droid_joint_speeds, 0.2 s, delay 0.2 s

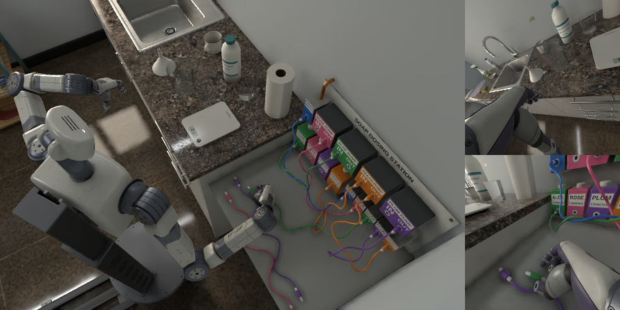R joints -12 24 47 109 73 -83 5, 401 -444 18, 20 65 -73, 96 -29 0, 16, tips 15 25 124, 15 69 125, 7 44 74, -10 40 66, -22 39 60. L joints 93 60 -60 140 79 -103 75, 402 198 271, 0 0 -100, -100 0 0, 96, tips 15 12 123, 21 -106 124, 4 -106 125, -13 -107 122, -28 -104 102. Torso joints 632. Base. Camera -152 -688 1375, 42 26 -87, 47 -88 -4

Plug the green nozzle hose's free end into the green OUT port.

[0.00, 0.00, 0.00, -0.01, 0.00, 0.01, -0.01, 0.83, 0.000, 0.000, 0.000, 0.000, 0.000, 0.000, 0.000, 0.000, 0.000, 0.000, 0.000, 0.000, 0.000, 0.000, 0.000, 0.00, 0.00, 0.00, 0.00, 0.00, 0.00, 0.00, 0.00, 0.000, 0.000, 0.000, 0.000, 0.000, 0.000, 0.000, 0.000, 0.000, 0.000, 0.000, 0.000, 0.000, 0.000, 0.000, 0.000, 0.000, 0.000, 0.00]
